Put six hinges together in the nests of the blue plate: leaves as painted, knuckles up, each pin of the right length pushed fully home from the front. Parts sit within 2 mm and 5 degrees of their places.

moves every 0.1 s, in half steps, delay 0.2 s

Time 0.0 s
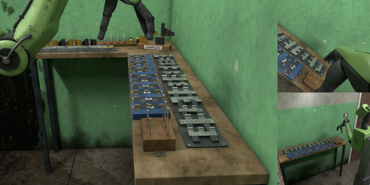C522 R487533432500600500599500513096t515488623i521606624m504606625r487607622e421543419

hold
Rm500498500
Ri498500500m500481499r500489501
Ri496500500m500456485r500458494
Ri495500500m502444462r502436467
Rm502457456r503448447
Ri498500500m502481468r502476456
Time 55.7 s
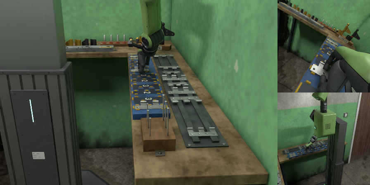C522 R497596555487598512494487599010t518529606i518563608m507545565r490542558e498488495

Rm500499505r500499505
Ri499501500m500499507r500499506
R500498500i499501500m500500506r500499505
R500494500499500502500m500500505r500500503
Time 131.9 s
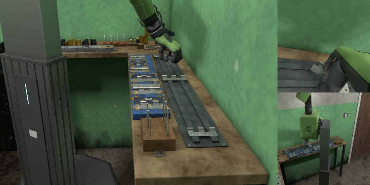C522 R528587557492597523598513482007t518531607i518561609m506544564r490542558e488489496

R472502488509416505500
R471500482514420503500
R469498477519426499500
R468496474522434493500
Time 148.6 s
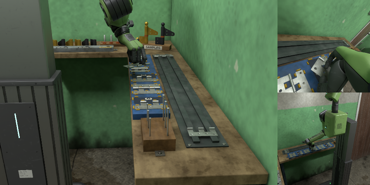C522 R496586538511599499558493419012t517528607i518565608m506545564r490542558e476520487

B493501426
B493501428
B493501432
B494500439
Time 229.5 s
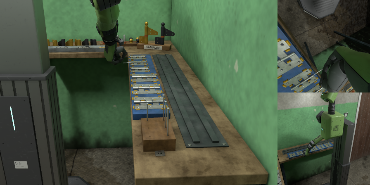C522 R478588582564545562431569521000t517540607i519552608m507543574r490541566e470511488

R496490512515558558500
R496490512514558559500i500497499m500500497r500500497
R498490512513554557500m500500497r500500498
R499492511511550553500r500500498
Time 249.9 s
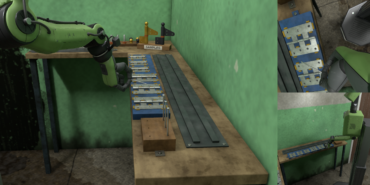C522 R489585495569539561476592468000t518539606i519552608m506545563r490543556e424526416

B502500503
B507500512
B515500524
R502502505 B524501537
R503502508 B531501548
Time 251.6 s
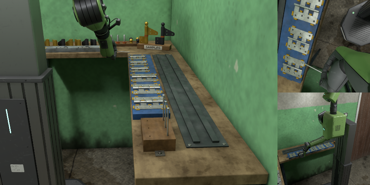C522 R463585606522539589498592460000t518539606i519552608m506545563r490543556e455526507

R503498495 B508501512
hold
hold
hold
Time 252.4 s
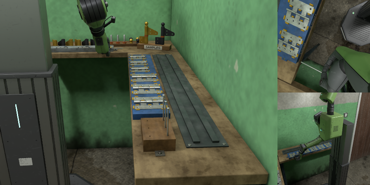C522 R457585616517539591501592460000t518539606i519552608m506545563r490543556e455526514

R501500498 B500500500
R506508497498500499500
R514520494496500498500
R523530491496500495500
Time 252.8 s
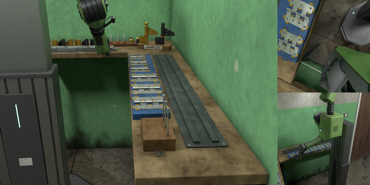C522 R457585616517539591501592460000t518539606i519552608m506545563r490543556e455525514

R529536488496498495500
R527532487497498496500
R519524490499500497500
R512518495
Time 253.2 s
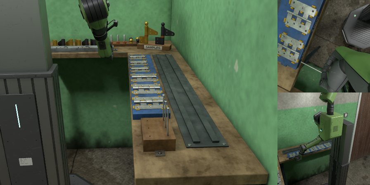C522 R462592614517541590504591458000t518539606i519552608m506545563r490543556e457525515

R507512499
R506508501
R504506500
hold
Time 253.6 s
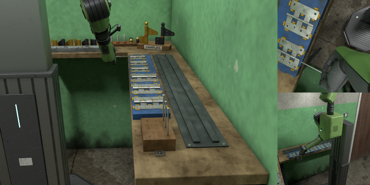C522 R465596613518541589505590458000t518539606i519552608m506545563r490543556e457525515

hold
hold
hold
hold
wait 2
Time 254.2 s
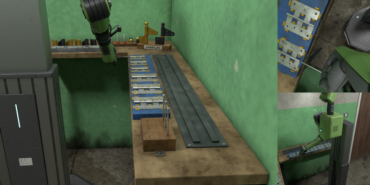C522 R465596613518541589505590458000t518539606i519552608m506545563r490543556e457525516

R502500501
R504500502502500501500
R504500500503500499500
R507502499503500499500
R511500501504500500500
R512500502506500501500
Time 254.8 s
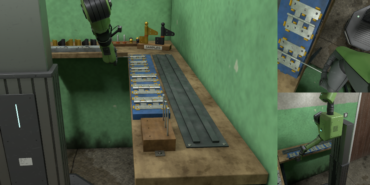C522 R466596613518540590505591459000t518539606i519552608m506545563r490543556e458525516

R507500499
R503500499
hold
hold
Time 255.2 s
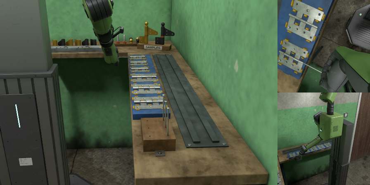C522 R468596613518537591505592462000t518539606i519552608m506545563r490543556e460524515

R494500499498500499500
R488500501496500500500
R484498501494500499500
R485498499494500499500
R489500499496500500500
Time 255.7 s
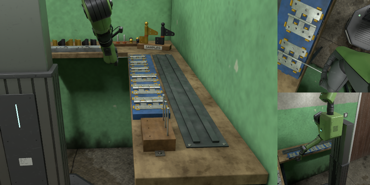C522 R466596613518540590505591459000t518539606i519552608m506545563r490543556e458525516

R496500500
hold
hold
R504502500508498502500
R507502499516498504500
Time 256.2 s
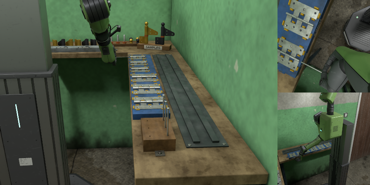C522 R465596613518542589505590457000t518539606i519552608m506545563r490543556e457525516

R507502499514498503500
R509500500
R511500501504500500500
R511500501504500500500
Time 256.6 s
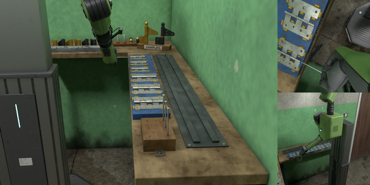C522 R466597613516534593503594465000t518539606i519552608m506545563r490543556e459524514

R507500499
R503500499
hold
hold
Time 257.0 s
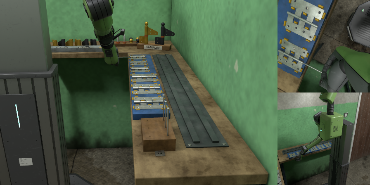C522 R468596613516532593503594467000t518539606i519552608m506545563r490543556e460523514

R495500502
R488500501497500501500
R485500499494500499500
R485498499494500499500
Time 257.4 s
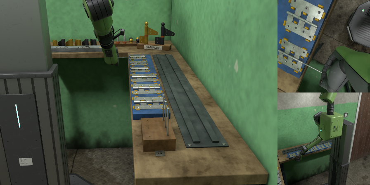C522 R467597613516533593503594466000t518539606i519552608m506545563r490543556e459524514

R489498499
R496500500
hold
R500500500500500500500
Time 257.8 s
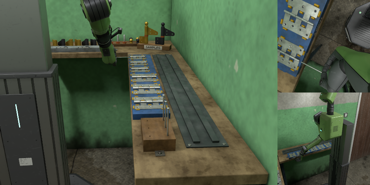C522 R465596613516536592504593463000t518539606i519552608m506545563r490543556e458524514

R500500500498500499500
R502500501488502496500
R505498503479506493500
R507498504
R508500502
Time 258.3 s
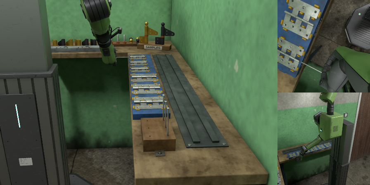C522 R465597613517541590505591458000t518539606i519552608m506545563r490543556e457525517

R512500499504500500500
R513498500509500500500
hold
R503500499
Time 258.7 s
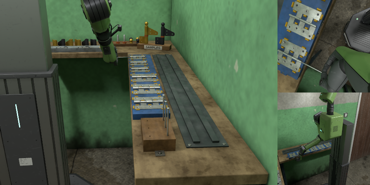C522 R468597613519541589505590457000t518539606i519552608m506545563r490543556e459525517

hold
hold
R494500499498500499500
R488500498494500499500
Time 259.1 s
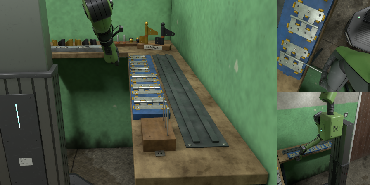C522 R468597613519541589505590458000t518539606i519552608m506545563r490543556e459525516

R484498501491500500500
R484498501494500499500
hold
R497500501498500499500
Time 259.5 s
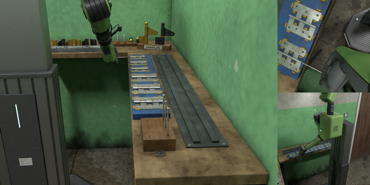C522 R466597613519545587506588454000t518539606i519552608m506545563r490543556e457526517

R500500500
R498500499500500500500
R498500499502500501500
R503502499514498503500
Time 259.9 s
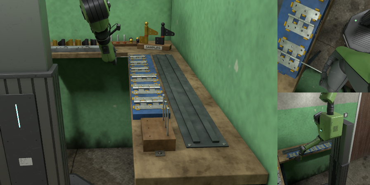C522 R465597613519546587506588452000t518539606i519552608m506545563r490543556e456526518

R508504497522496505500
R508502497518496505500t500506496i501494496
R507500499508498502500
R509500500504500500500
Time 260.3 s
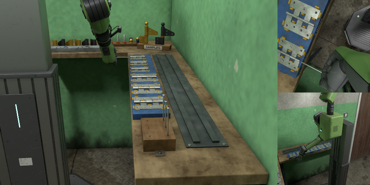C522 R466597613516537591504592462000t518539606i519552608m506545563r490543556e458524514

R511500501504500500500
R509500500t500506497i501495497
hold
hold
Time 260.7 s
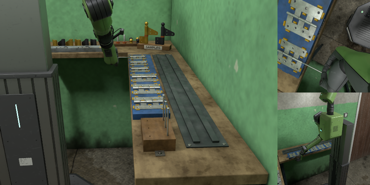C522 R468597613516533593504594466000t517539606i519552608m506545563r490543556e460523514

hold
R493500501
R487500500496500500500
R484498501494500499500
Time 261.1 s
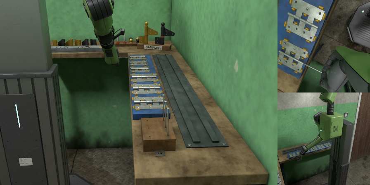C522 R468597613516533593504594466000t517539606i519552608m506545563r490543556e460524514

R485498499496500500500
R491500500497500501500
hold
hold
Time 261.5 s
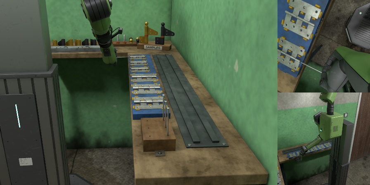C522 R465597613516536592504593463000t517539606i519552608m506545563r490543556e458524514

hold
R502498501496502500500
R504498502492506498500
R505498503
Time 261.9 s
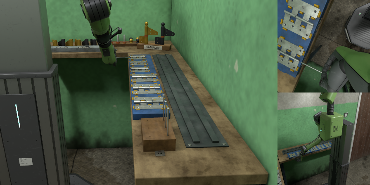C522 R465597613517538591504592461000t517539606i519552608m506545563r490543556e458525515

R508500502
R512502499504500500500
R513500500506500501500
R509500500504500500500
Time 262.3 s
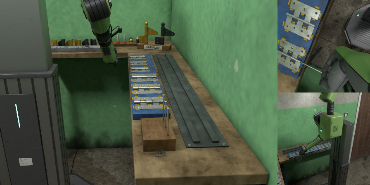C522 R467597613518538590504592460000t517539606i519552608m506545563r490543556e458525516

hold
hold
hold
R507500499503500499500
R515500501506500501500
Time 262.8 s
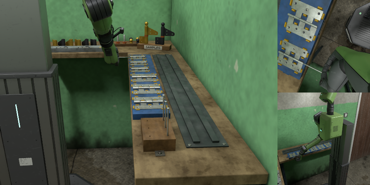C522 R468597613518537591503592462000t517539606i519552608m506545563r490543556e459524515

R522500500509500500500
R527500500509500500500
R527500500509500500500
R526500502509500500500
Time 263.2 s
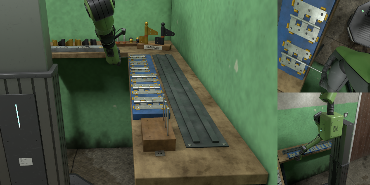C522 R472596614518532593503594467000t517539606i519552608m506545563r490543556e463523515

R521500499506500501500
R513500500504500500500
hold
hold
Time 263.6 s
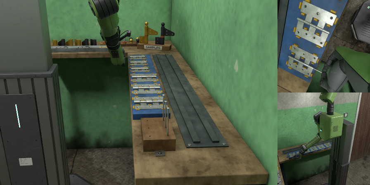C522 R477596614518527595503596472000t517539606i519552608m506545563r490543556e466521515

hold
Rt500503498i500497498
Rt501500500i500499500
R500500500t500498500i500502500
Rt500497500i500503500
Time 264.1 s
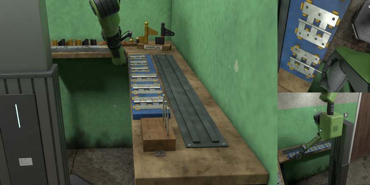C522 R477596614518527595503596472000t517539606i519552608m506545563r490543556e466521515

Rt500496500i500505500
Rt500493500i499509500m500499505r500498504
Rt500495500m500499506r500499505
Rm500500506r500499505
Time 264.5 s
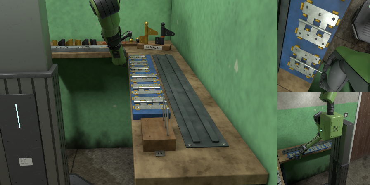C522 R477596614518527595503596472000t518536606i519556608m506545563r490543556e466521515

Rm500500506r500499505
Rm500500505r500499505
R499498497m500499504r500499504
R500498491498500499500m500500502r500499503
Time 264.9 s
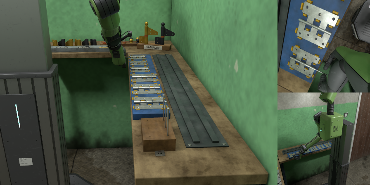C522 R477596614518527595503596472006t517532606i518562608m506544571r490541562e466521515

R502496483
R501492476496500500500m500500501
R498488474497508505500t500505500i500494500
R491484477502518514500
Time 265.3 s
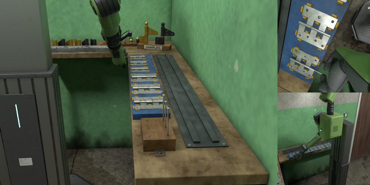C522 R478596611518528594503596471006t517532606i518562608m506544574r490540566e467519512

R489480487508534527500
R489478499514550541500i501494499
R491482504518560548500i501494499
R494484508518562552500t500501500
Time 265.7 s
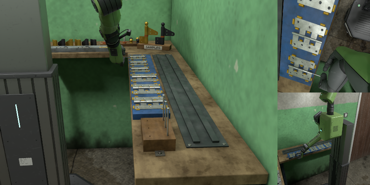C522 R476592607531529590483595476000t517536606i518557608m507544574r490540566e468518509

R495488509520564553500t500502500
R495490509520562553500t500504500
R495490506519562555500t500504500
R495490506518562557500t500505500
